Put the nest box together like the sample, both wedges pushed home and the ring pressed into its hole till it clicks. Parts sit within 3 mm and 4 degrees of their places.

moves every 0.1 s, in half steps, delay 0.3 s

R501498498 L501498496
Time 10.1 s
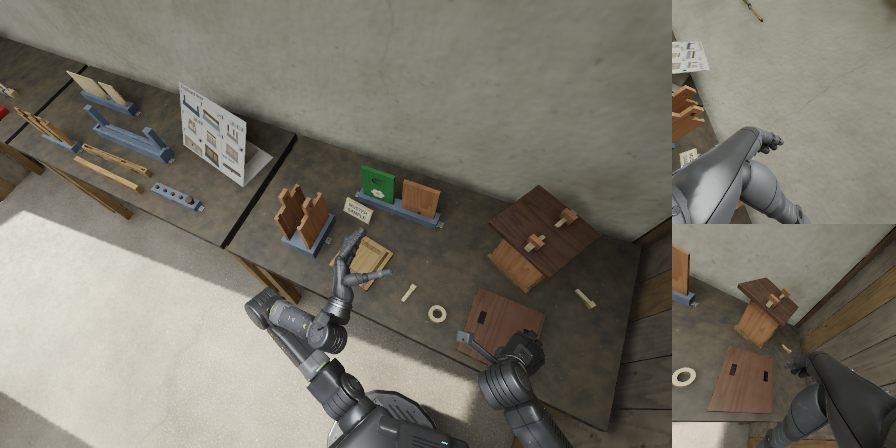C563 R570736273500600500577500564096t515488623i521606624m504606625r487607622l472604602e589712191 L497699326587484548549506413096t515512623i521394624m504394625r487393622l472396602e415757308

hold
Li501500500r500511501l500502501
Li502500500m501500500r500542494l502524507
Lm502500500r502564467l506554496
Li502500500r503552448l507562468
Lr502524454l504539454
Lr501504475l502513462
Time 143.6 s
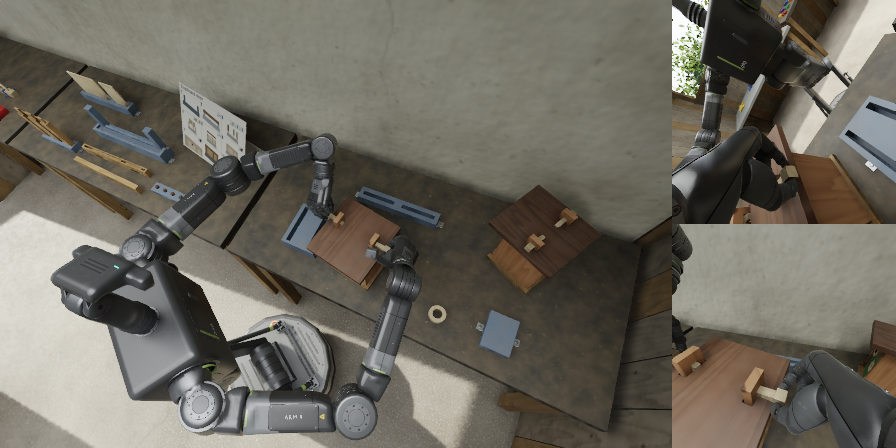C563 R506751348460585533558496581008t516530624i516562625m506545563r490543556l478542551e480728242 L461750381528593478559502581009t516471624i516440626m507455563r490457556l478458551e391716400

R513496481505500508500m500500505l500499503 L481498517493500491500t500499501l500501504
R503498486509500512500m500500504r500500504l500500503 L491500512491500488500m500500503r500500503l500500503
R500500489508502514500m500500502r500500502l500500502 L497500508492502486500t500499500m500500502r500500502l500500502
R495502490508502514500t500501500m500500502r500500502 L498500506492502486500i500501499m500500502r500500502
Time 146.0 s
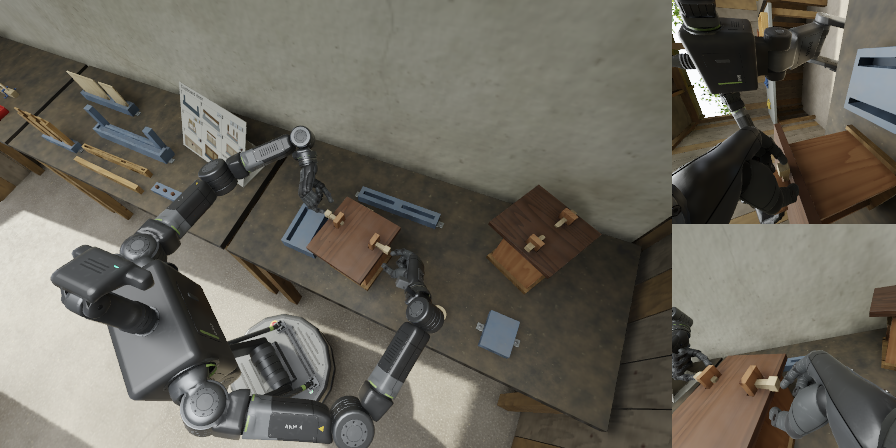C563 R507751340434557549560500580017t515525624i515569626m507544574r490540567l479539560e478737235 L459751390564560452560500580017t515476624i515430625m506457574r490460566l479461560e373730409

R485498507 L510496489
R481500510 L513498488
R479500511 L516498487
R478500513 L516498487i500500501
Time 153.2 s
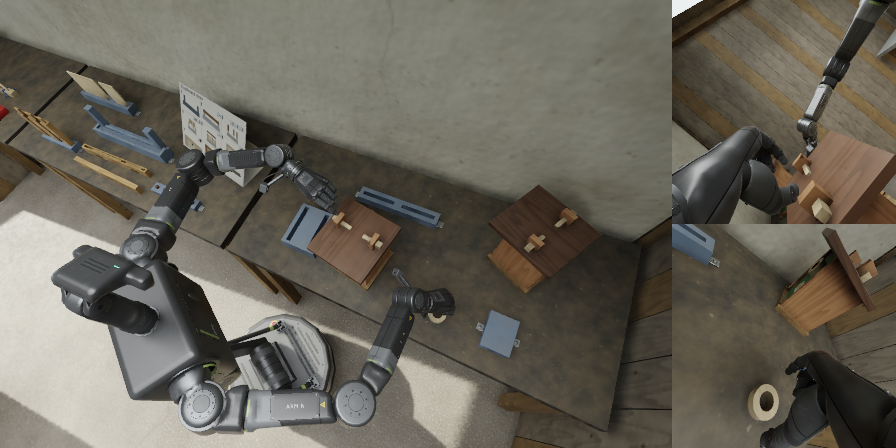C563 R544797314508598479591501541059t515496624i515597625m507544574r490540567l479539560e479733245 L466733374554578468452560564017t515476624i515431626m506457574r490460566l479461560e356724416

L505494481482470521500
L505498481481470523500
L504500482479470522500
L504502482479470522500e507426494
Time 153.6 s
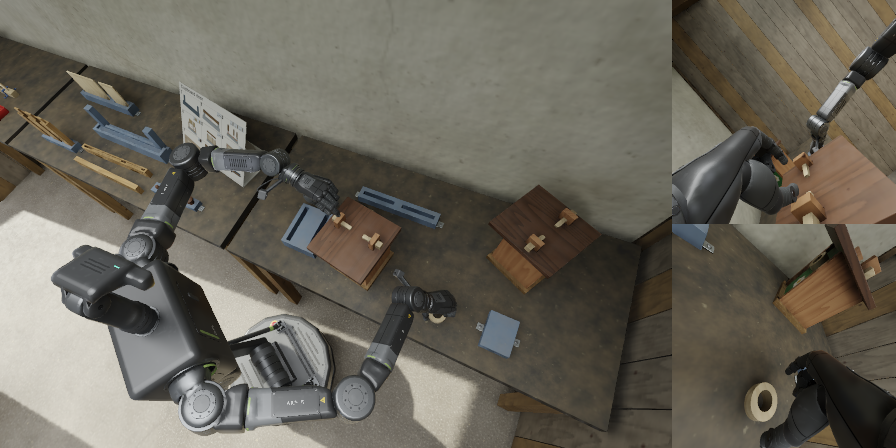C563 R546799313510596476592500539059t515496624i515597625m507544574r490540567l479539560e479734248 L467732371548582468432558545017t515476624i515431626m506457574r490460566l479461560e354717417

L504504482481470523500e512422490
L504504482481470523500e517414483
L504506482482470521500
L504506484480470520500
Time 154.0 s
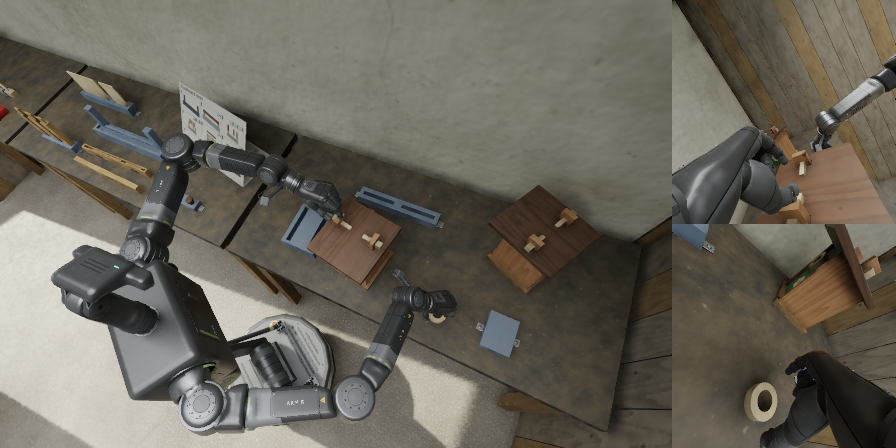C563 R546799313510596476592500539059t515496624i515597625m507544574r490540567l479539560e479734248 L468732368542584466417551523017t515476624i515431626m506457574r490460566l479461560e354706417

L504506482479470522500
L506508483478470524500
L506508485481470523500
L505506487481470523500
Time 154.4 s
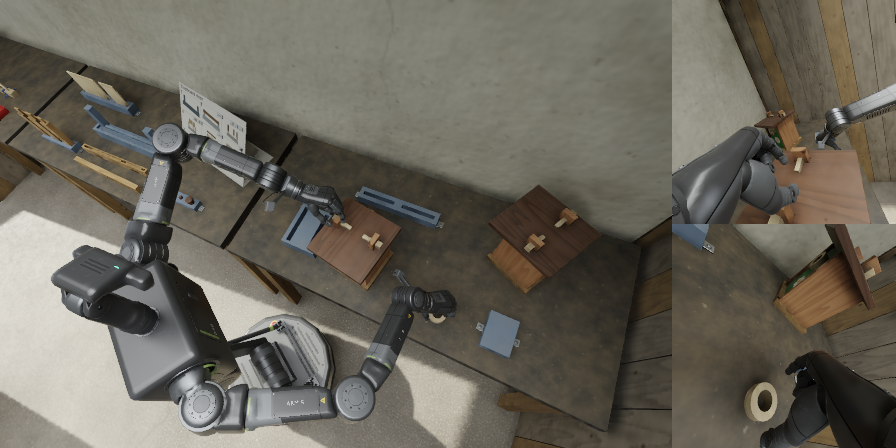C563 R546799313510597476592500539059t515496624i515597625m507544574r490540567l479539560e479734248 L469734365537585463408540500017t515476624i515431626m506457574r490460566l479461560e357690413

L504504484481470523500
L504506484481470523500
L504508484482470521500
L504508484482470521500e529486485
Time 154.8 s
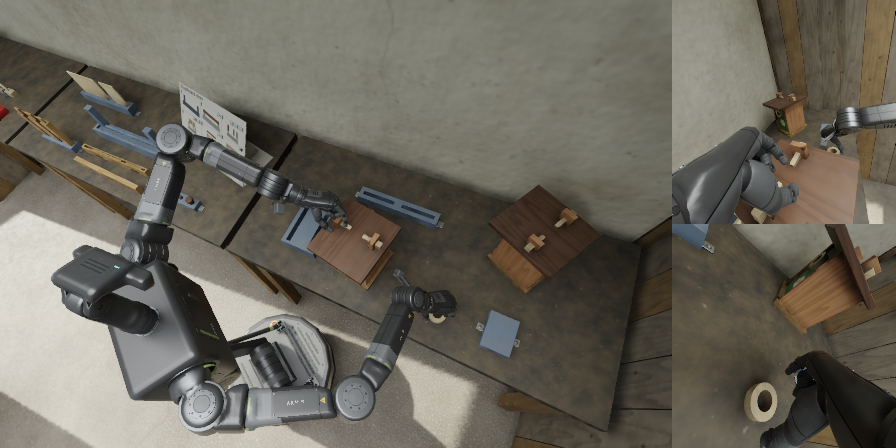C563 R546799313510597476592500539059t515496624i515597625m507544574r490540567l479539560e479734248 L471736362531585458406523477017t515476624i515431626m506457574r490460566l479461560e362688411

L504508484479470522500e530484483
L504506484479470522500
L504508484481470523500
L504506484482472521500
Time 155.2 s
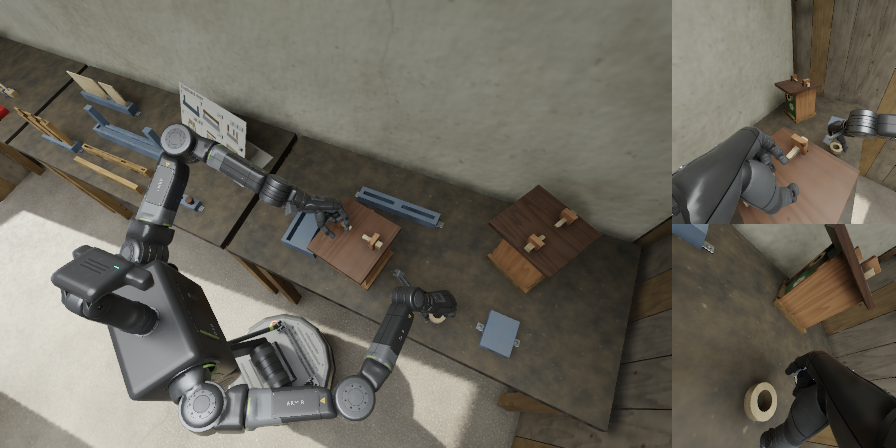C563 R546799313510597476592500539059t515496624i515597625m507544574r490540567l479539560e479734248 L471737359528584454409508459017t515476624i515431626m506457574r490460566l479461560e367687409

L504506484482474519500
L502506488486478516500
L500504489489482513500
hold
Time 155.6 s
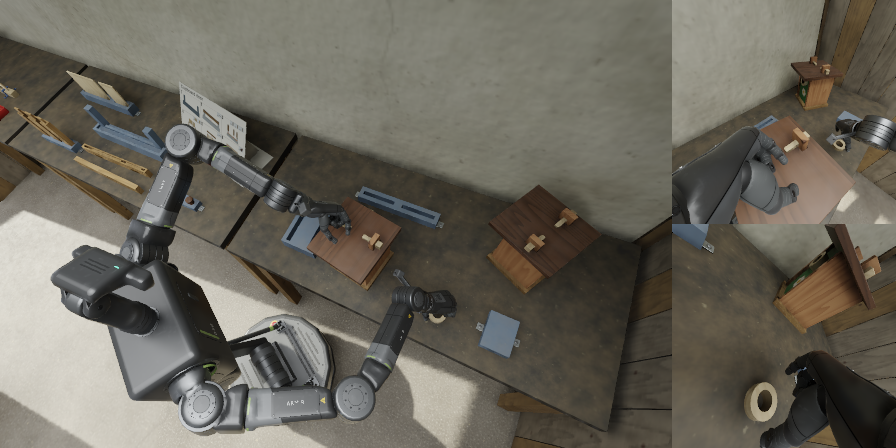C563 R546799313510597476592500539059t515496624i515597625m507544574r490540567l479539560e479734248 L473739356525581447421486440017t515476624i515431626m506457574r490460566l479461560e372684406

L499500497499496504500
hold
hold
hold
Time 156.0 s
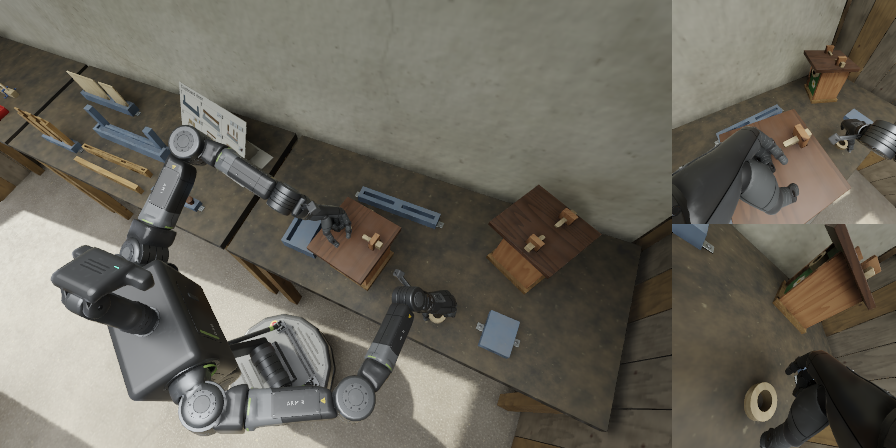C563 R546799313510597476592500539059t515496624i515597625m507544574r490540567l479539560e479734248 L473740354525580445429476434017t515476624i515431626m506457574r490460566l479461560e376684404

Ri501500500m500500501
Rt500498500i503503500m499501512
Rt500495500i506506500m498514535
Rt500493499i507507499m499537547
Rt500494499i506505499m501557538
Rm501545517
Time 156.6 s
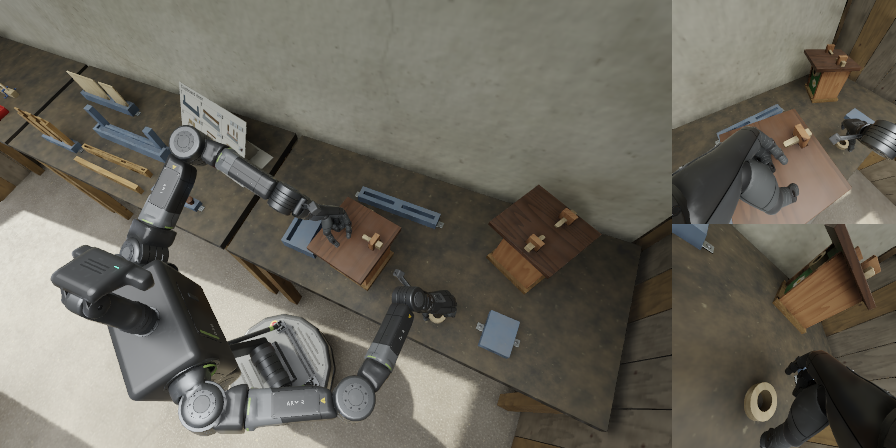C563 R546799313510597476592500539060t515496624i516598625m506543577r490540567l479539560e479734248 L473740354525580445429476433017t515476624i515431626m506457574r490460566l479461560e376684404

Rm501527502
Rm500512499
hold
R496508501t500505501i500496500m500494500
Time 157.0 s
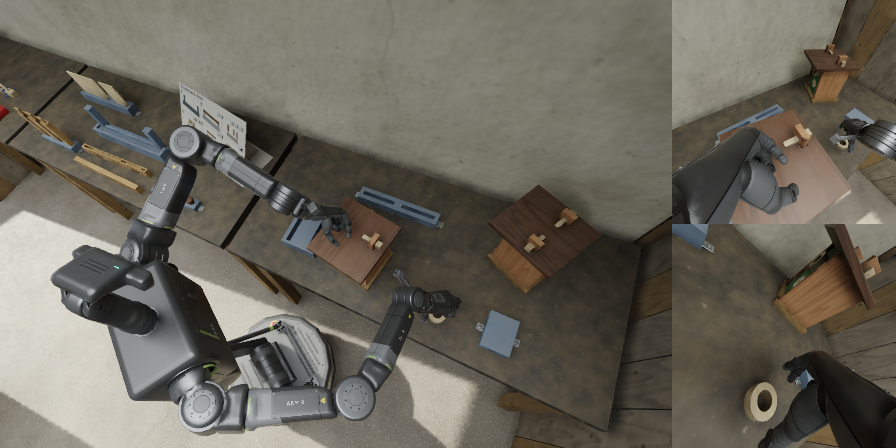C563 R546799313510597476592500539095t515488623i523603625m506594626r490540567l479539560e479734248 L473740354525580445429476433017t515476624i515431626m506457574r490460566l479461560e376684404

R493526502502500501500t500509501i500496500m500494500
R493540502e496514511
R496542499t500506500m500494500
R498530499t500506500i501503498
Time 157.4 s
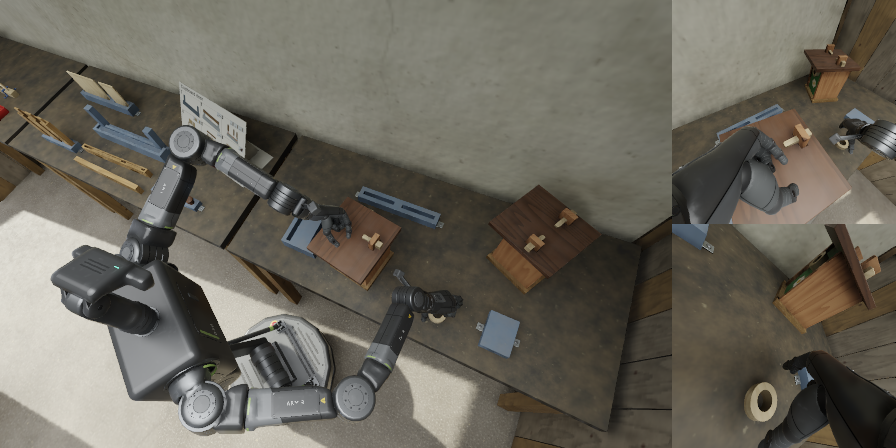C563 R546799313510597476592500539096t515489623i523602625m506604625r490540567l479539560e479734248 L473740354525580445429476433017t515476624i515431626m506457574r490460566l479461560e376684404

Rt500506500i501505498m500495500
Rt500506500i501508497m500495500
Rt500506500m500495500
Rt500506500m500495500
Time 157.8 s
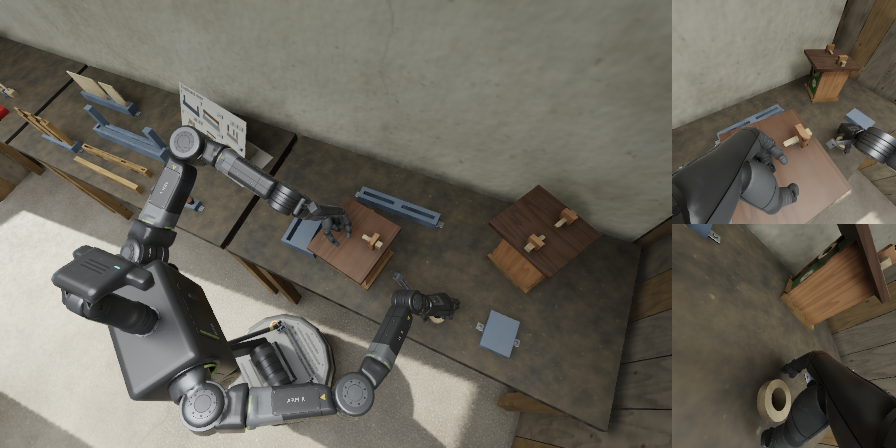C563 R545807313510597477592500539081t515499624i523595627m506595625r490540567l479539560e478737249 L473740354525580445429476433017t515476624i515431626m506457574r490460566l479461560e376684404

R498498499t500506500m500495500
Rt500505500m500495500
Rt500505500m501495500
Rt500505500m501495500
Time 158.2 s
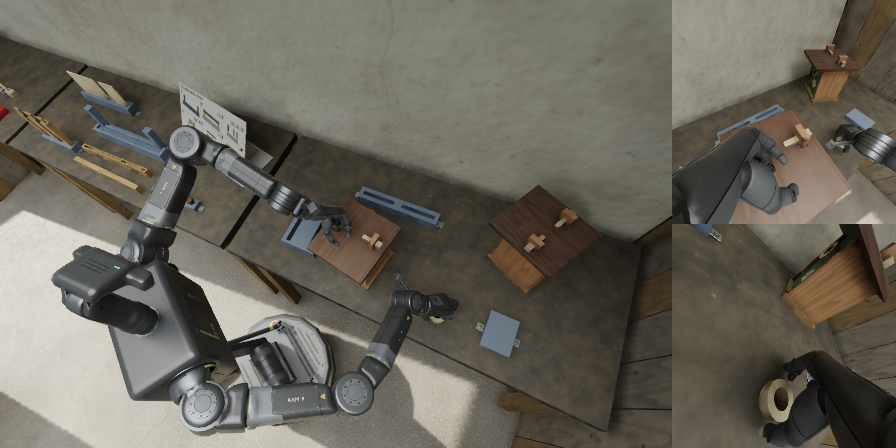C563 R545808313510597477592500539073t515506624i524599626m506589625r490540567l479539560e478737250 L473740354525580445429476433017t515476624i515431626m506457574r490460566l479461560e376684404

Rm500495500
Rt500503500m500495500
Rt500503500m500495500
Rt500498500m500500501
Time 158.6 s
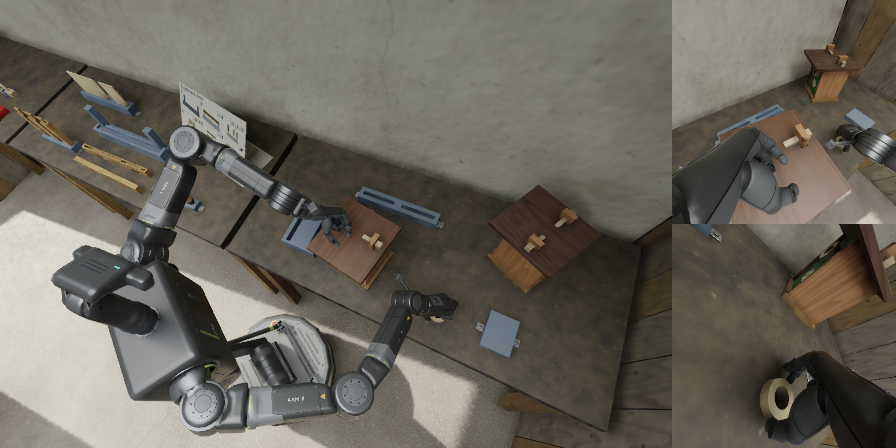C563 R545808313510597477592500539064t515512624i524599626m507583625r490540567l479539560e478737250 L473740354525580445429476433017t515476624i515431626m506457574r490460566l479461560e376684404

Rt501514499i500497501m500494499r500501498l500500499
Rt502530493i499488502m499486496r500500497l500500497
Rt504542487i499481502m499480493l501500497
Rt502536488i499484502m499477493r500500497
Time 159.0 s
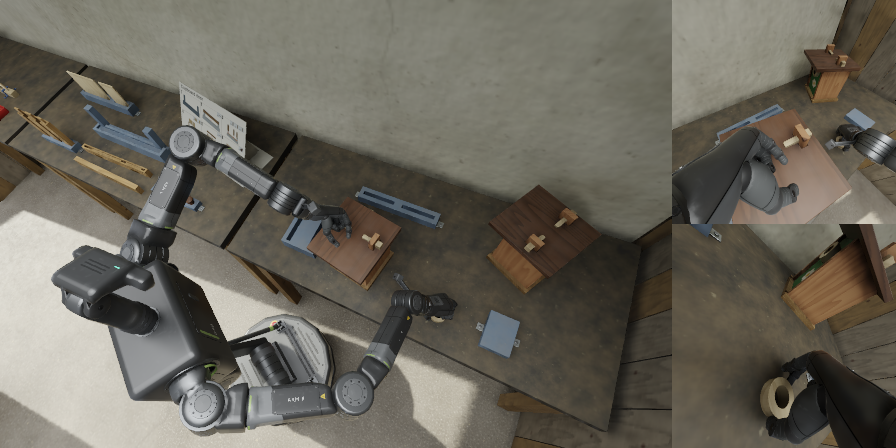C563 R545808313510597477592500539061t515513624i524599626m506580625r490540567l479539560e478737250 L473740354525580445429476433017t515476624i515431626m506457574r490460566l479461560e376684404

Rt501533489i499488500m500471491r500500497l501501497
Rt500533488i499488499m500469490r500500497
Rr500500497
Rt500535487i500490499r500500497l500500498
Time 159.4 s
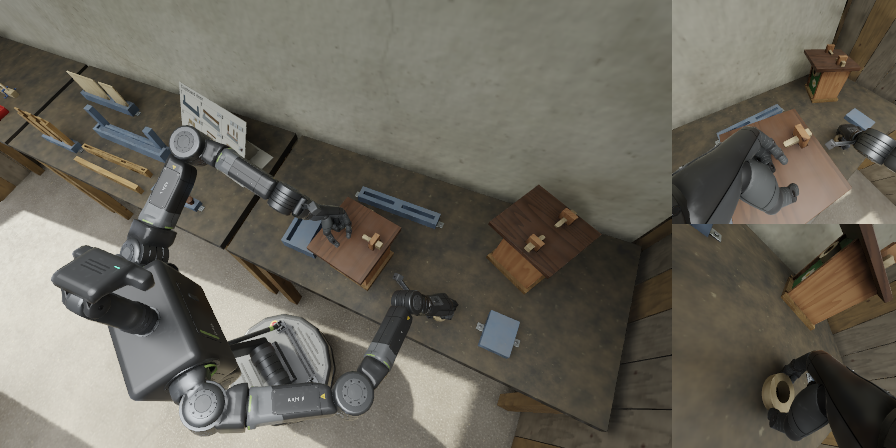C563 R545808313510597477592500539047t518523623i523587629m505583625r490540563l479539556e478737250 L473740354525580445429476433017t515476624i515431626m506457574r490460566l479461560e376684404

R498492499
R498472499t499535487i500491500r500501497l500500498 L496508499
R493448495502502501500 L496516499
R479440475510508502500 L496522499e504506501
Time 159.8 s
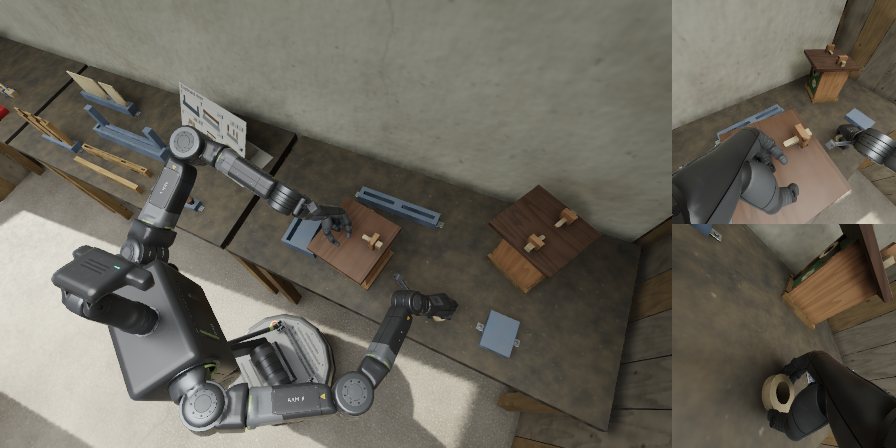C563 R545808313510597477592500539047t517522624i523585628m504582625r491540559l479540553e478737250 L473740354525580445429476433017t515476624i515431626m506457574r490460566l479461560e376684404

R460448451519516505500t499535487r499501499l500501499 L496518499e504504499
R446464431527522508500 L496512499e504504499
R439478422531524509500 Le502504501
R437486422531526509500t499535487m501470490r500501499l500501499 L498498499
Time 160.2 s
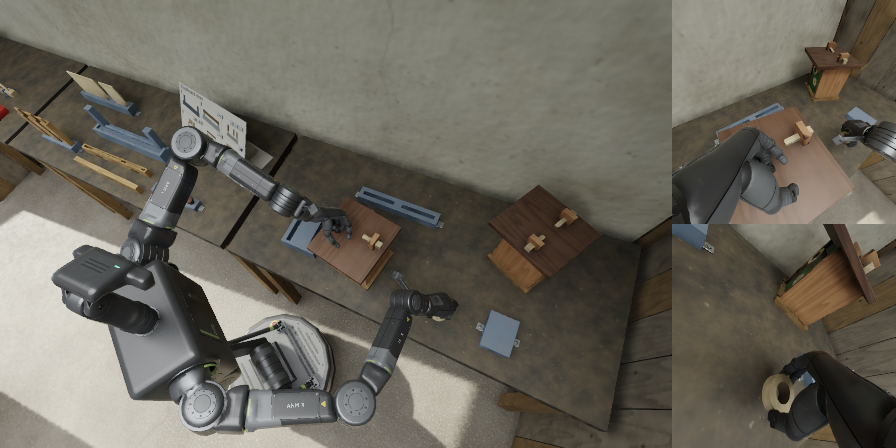C563 R543799311509598480593499536047t517522624i523585628m504582625r491541557l479540552e479734245 L473744354525580445429476433017t515476624i515431626m506457574r490460566l479461560e376685404

R438488426532528512500
R436486436532528512500
R436486447533526510500
R437486462533526510500e469486429
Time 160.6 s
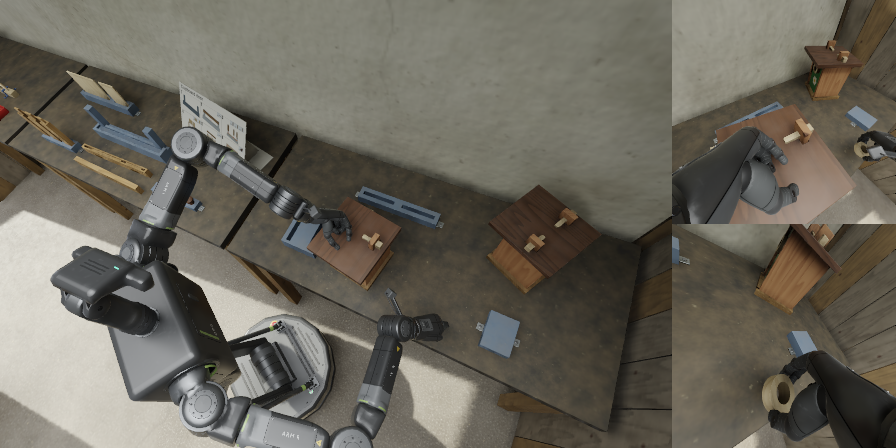C563 R531795297502600499598498520047t516522624i523585628m504582625r490542556l478541551e477732222 L473745354525580445429476433017t515476624i515431626m506457574r490460566l479461560e377685404

R439486475531526509500
R440484491530526511500
R441484504533526510500
R444482518533526510500
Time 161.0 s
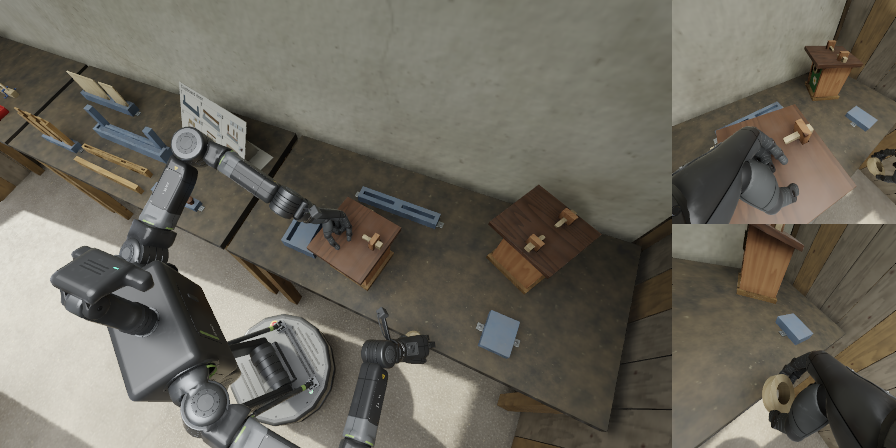C563 R520793288497598522600502502047t515522624i523585628m505582625r490542556l478542551e470731205 L473745354525580445429476433017t515476624i515431626m506457574r490460566l479461560e377685404

R445482529533526510500
R446482538531526509500
R447484545531526509500 L497498501
R448482549533526510500
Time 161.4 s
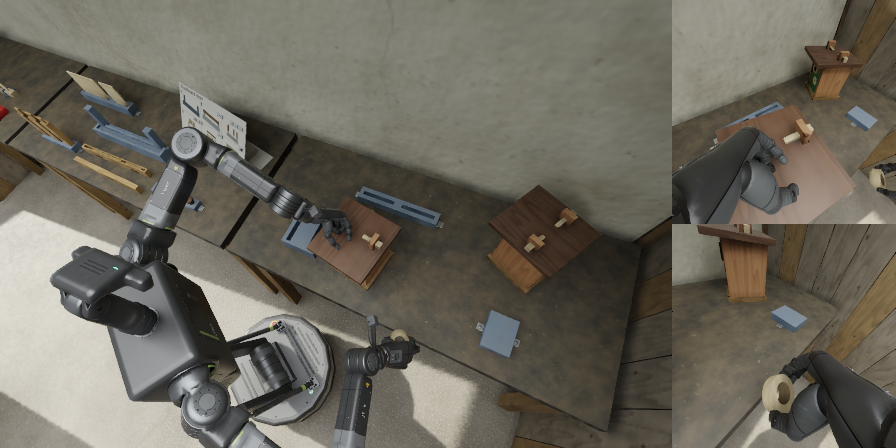C563 R509790290497590542599510486047t515522624i523585628m505582625r490542556l478542551e466730198 L473745354525580445429476433017t515476624i515431626m506457574r490460566l479461560e377685404

R448482549533526510500
R447484547533526510500e506524524
R447484547533526510500
R449484545533526510500
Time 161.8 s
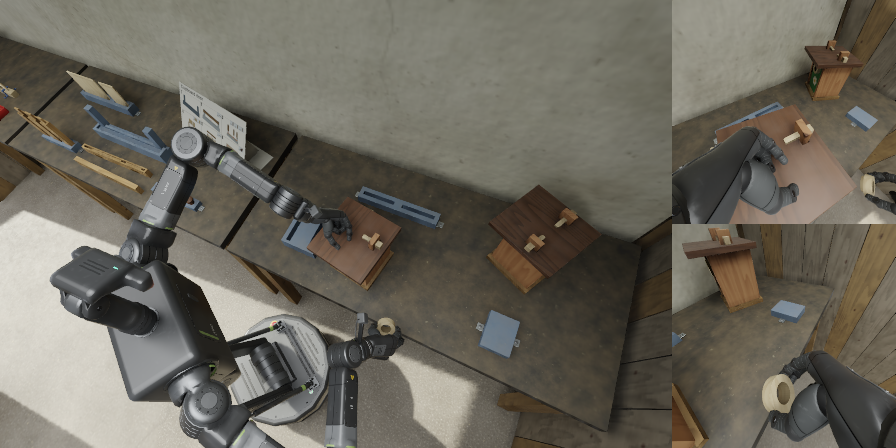C563 R499786299501579561594521472047t515522624i523585628m505582625r490542556l478542551e466734199 L473745354524580445429476433017t515476624i515431626m506457574r490460566l479461560e377685404

R449484547533526510500
R449486547531526509500t499535487i499491500m501470490r500501500e495560543
R445484550531526507500e484582550
R446484548531526507500e470596553
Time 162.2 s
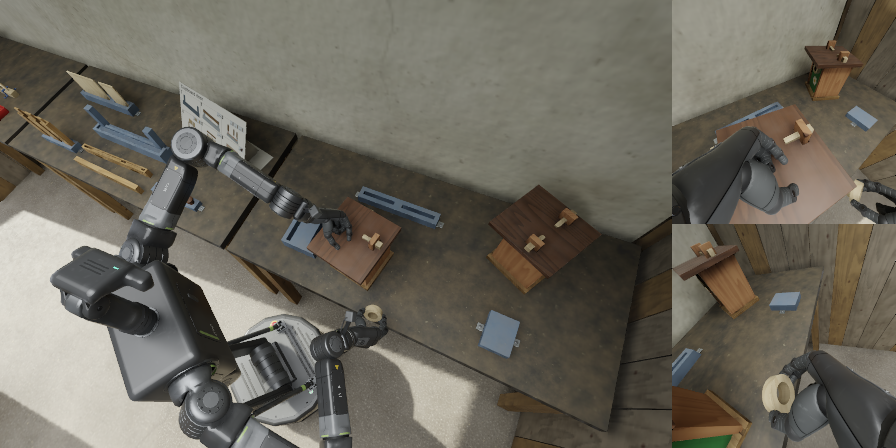C563 R490783309508564576586534462047t515522624i523585628m505582625r490542556l478542551e467739204 L473745354525580445429476433017t515476624i515431626m506457574r490460566l479461560e377685404

R446484548533526508500e455604558
R447484551533528510500e444608567
R445484552533526510500e431608577
R445484552531526509500e421602582
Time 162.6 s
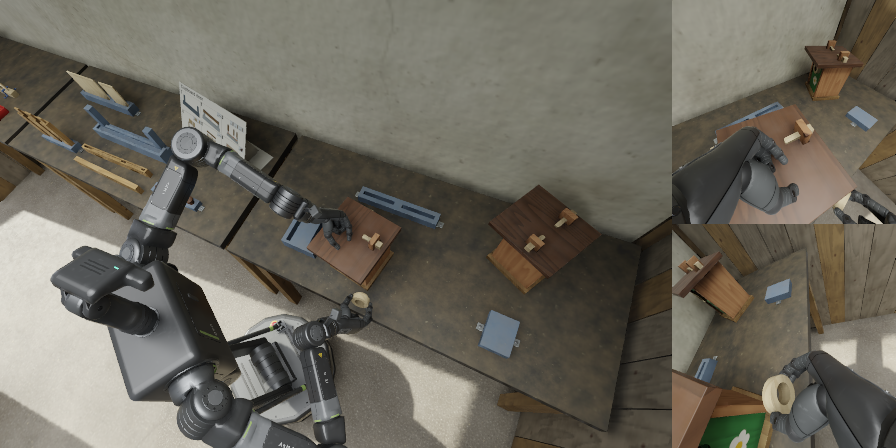C563 R480780319520548586576547456047t512521624i523584628m506582625r490543556l478542551e464754213 L473745354525580445429476433017t515476624i515431626m506457574r490460566l479461560e377685404

R446486555531526507500t503536487e409594586
R456484561530524507500e405578591
R470486566525522507500e409562592
R495490560516514504500e431538577
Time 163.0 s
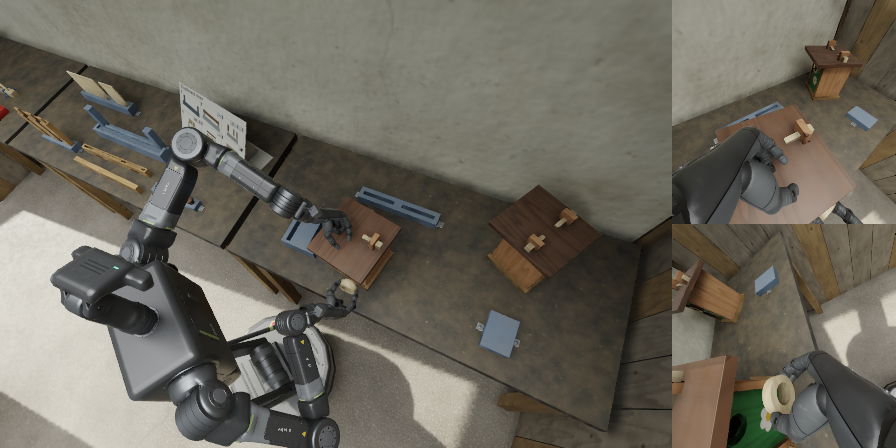C563 R470776329533531589565562455047t512521624i523584628m506582625r490543556l478542551e452774227 L473745354524580445429476433017t515476624i515431626m506457574r490460566l479461560e377686404

R512494549508506501500t504536487i498492500e455520558
R516498527e480508531
R507498509
hold
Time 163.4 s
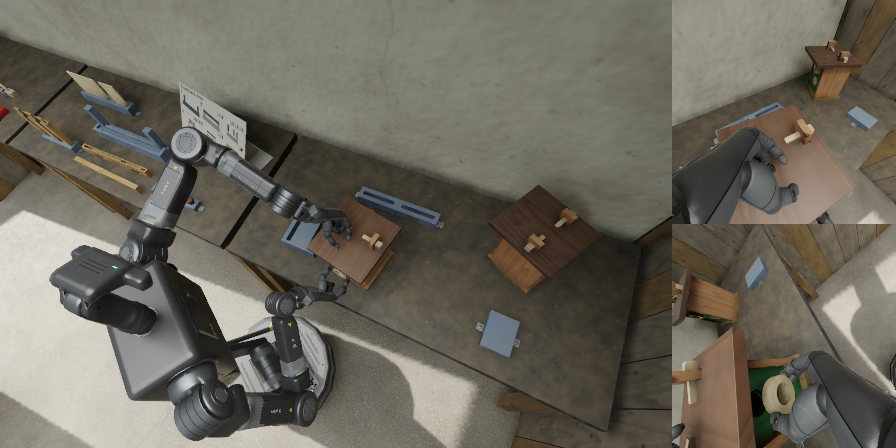C563 R467774341543519588557570457047t512521624i523584628m506582625r490543556l478542551e435787244 L473745354525580445429476433017t515476624i515431626m506457574r490460566l479461560e377685404

hold
hold
Rt504536487
hold
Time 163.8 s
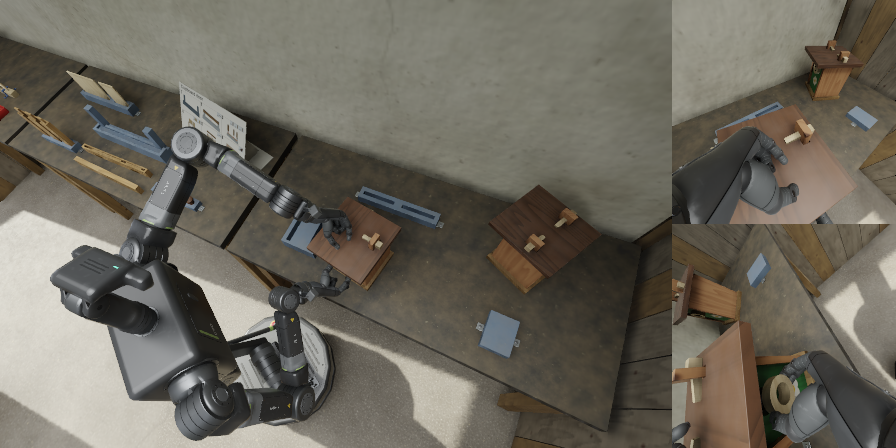C563 R469774344543519588557571457047t513521624i523584628m506582625r490543556l478542551e432788248 L473745354525580445429476433017t515476624i515431626m506457574r490460566l479461560e377685404

hold
hold
hold
L499498496
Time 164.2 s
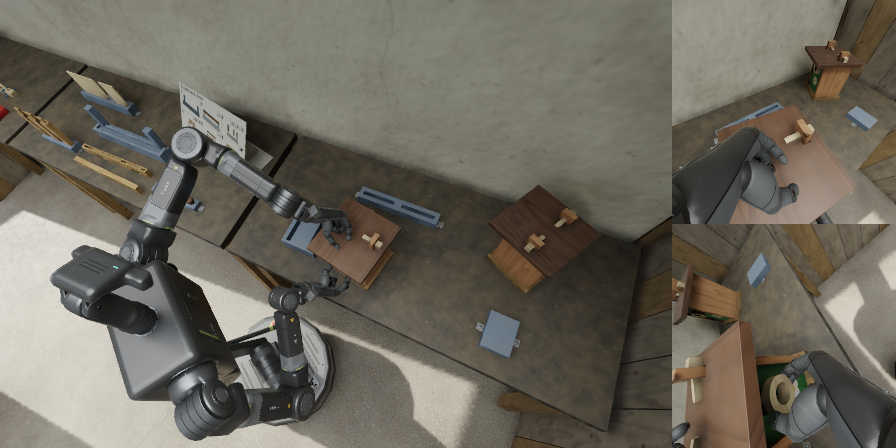C563 R469774344543519588557570458047t515521624i523584628m506582625r490543556l478542551e432788248 L473745354525580445429476433017t515476624i515431626m506457574r490460566l479461560e377685404

hold
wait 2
R497494508500502500500 L497510497
R498490518 L495522496498502499500
R500488523497502501500 L495530496
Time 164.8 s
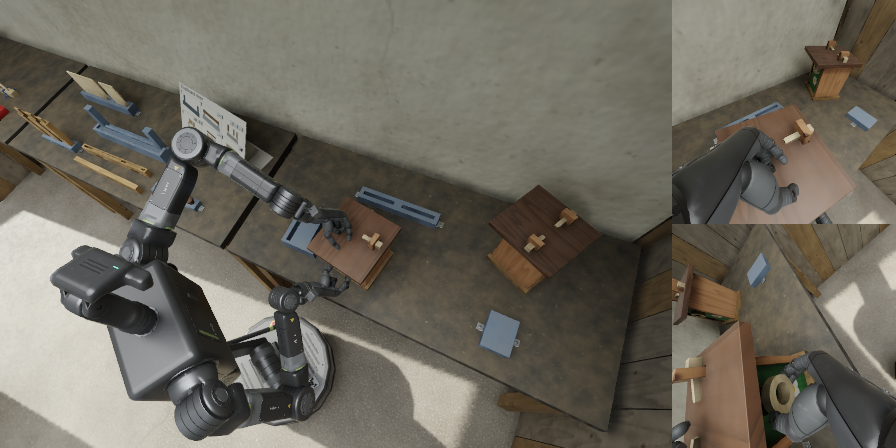C563 R469774344543519588557570458047t515521624i523584628m506582625r490543556l478542551e432788248 L473745354525580445429476433017t515476624i515431626m506457574r490460566l479461560e377685404

R504492518497502501500 L497526497
R506496513 L497522497
R507498509 L499518497
R505496508 L496518499r500499501
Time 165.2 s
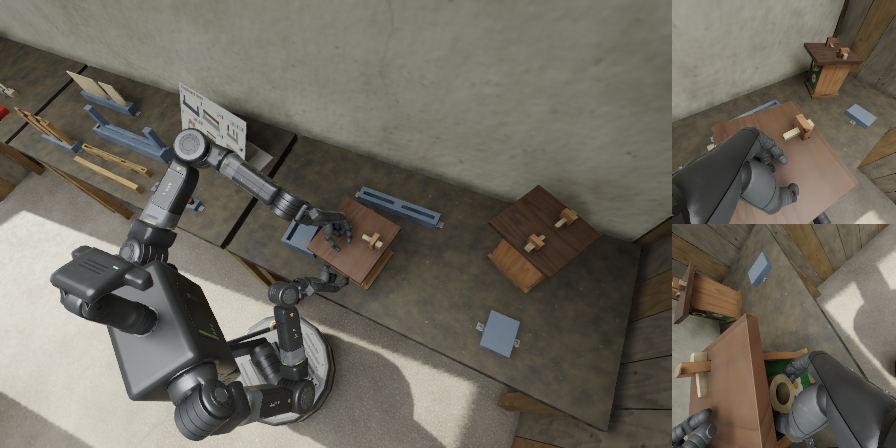C563 R469773347544520588556570456047t515521624i523584628m506582625r490543556l478542551e432788252 L473749353524579444429476434017t515476624i515431626m506457574r490460566l479461560e377688404

R506496507 L496520499i499499500
R506498507 L496522499
R507500505 L496526499l501499500
R506502507 L494528498
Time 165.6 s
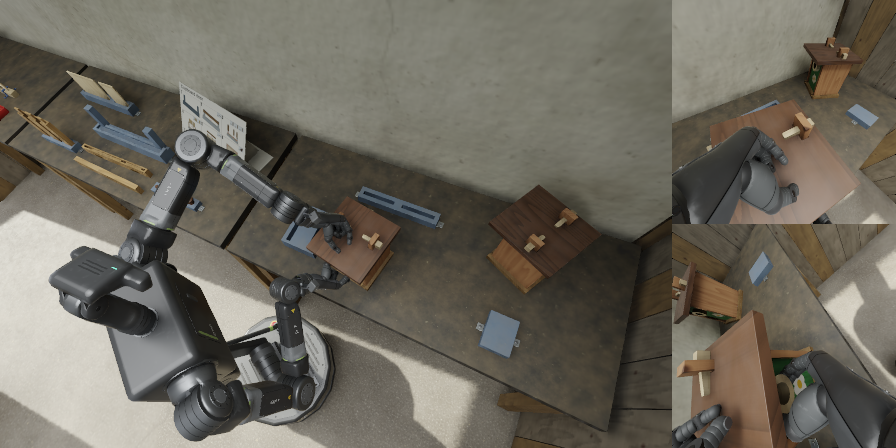C563 R470772349544520587556570456047t515521624i523584628m506582625r490543556l478542551e433787255 L473750353525580445428477434016t515476624i516432626m506457574r490460566l479461559e378689404

R507504509 L495530496i498498500
R507502511 L495532496
R506500513 L495536496e504510501
R510498514 L493538495i498498501
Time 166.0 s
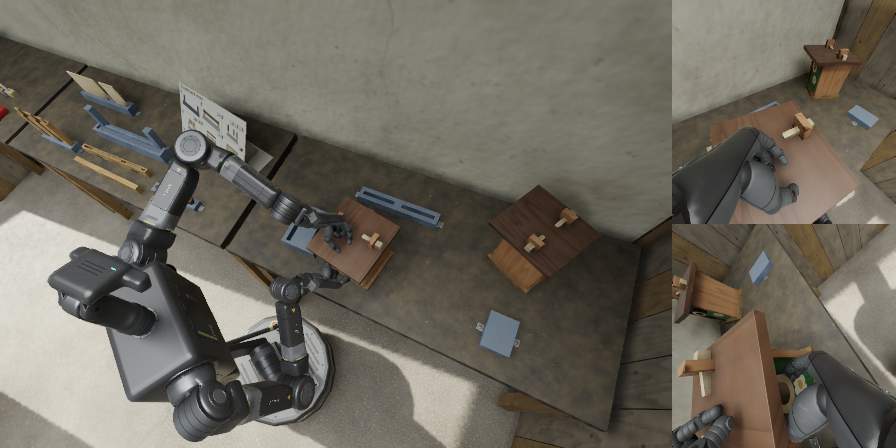C563 R470772349544520587556570456047t515521624i523584628m506582625r490543556l478542551e433787255 L473750353526580446428479434016t515476624i516432625m506457574r490460566l479461559e378689404

R512498515 L493542495i498497501
R513498516
R515500518 L493544495i497497501
Rt505537486i500491500m499474493
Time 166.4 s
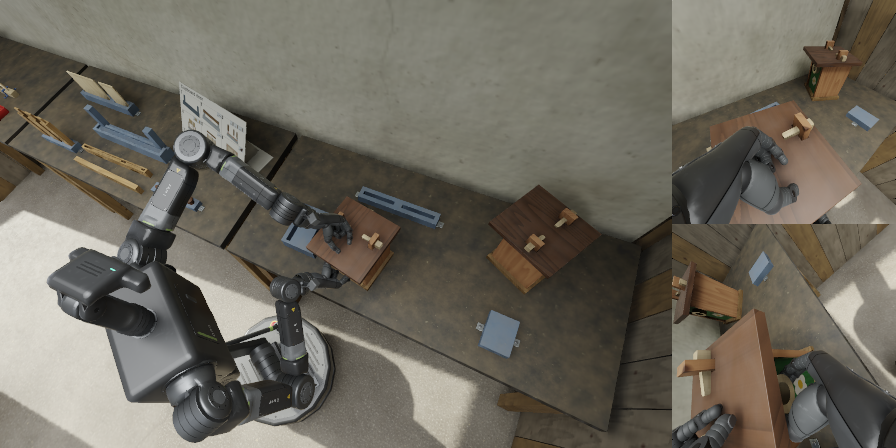C563 R470772350545520587555570455047t515521624i523584628m506582625r490543556l478542551e433787256 L473750353527580446428480433016t515476624i516432624m506457574r490460566l479460559e378688404

R516500521 Lr500500499
Re511494504 Li497496502
hold
hold
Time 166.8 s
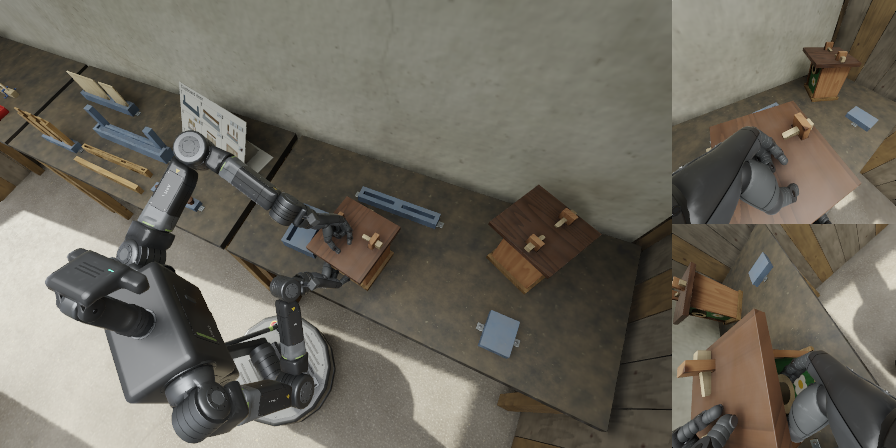C563 R470772350545521587555570455047t514521624i522584628m505582626r490543556l478542551e433787257 L473750353528580447428481434017t515476624i516432625m506457574r490460567l479460560e378689404

hold
Li496495501
R512500515 L494544493
R507500511 L493538495
R502500505 L495534496
R499500502 L494528498r500500501l500501500
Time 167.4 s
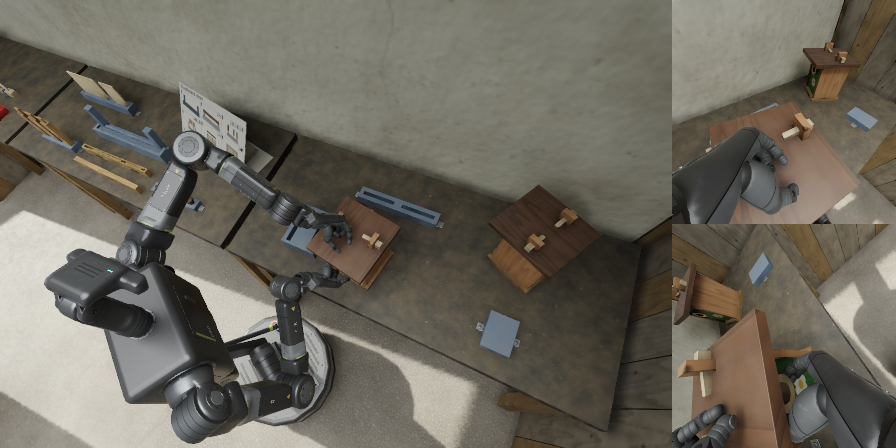C563 R470772350545520587555570455047t514522624i522585628m505582626r490543556l478542551e433786257 L473750353528580446428481434016t515476624i516432625m506457574r490460566l479460559e378689404

R499500497 L496522499i496494501
R497500497 L496516501
R498500495 L496516501i496493501
R496498494 L496516501l500500501
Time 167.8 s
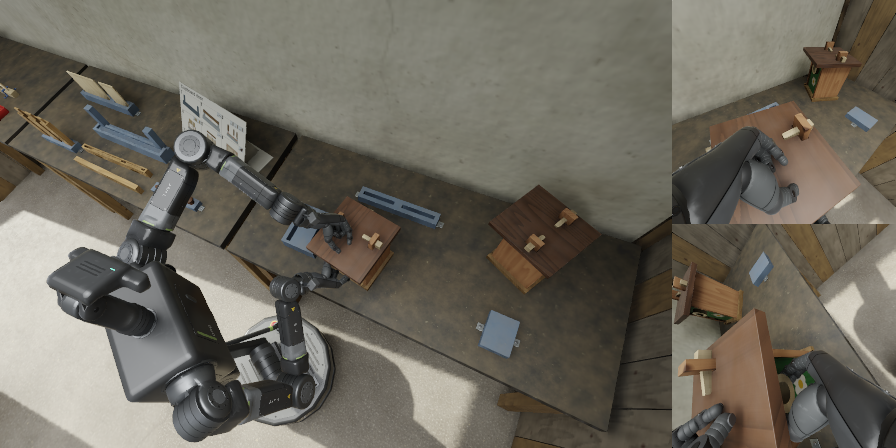C563 R470772350545520587556570455047t515522624i522585628m505582626r490543556l478542551e433787256 L473750353528579446428480434016t515476624i515432625m506457574r490460565l479461559e378689404

Li497492501
hold
hold
Ll500499500
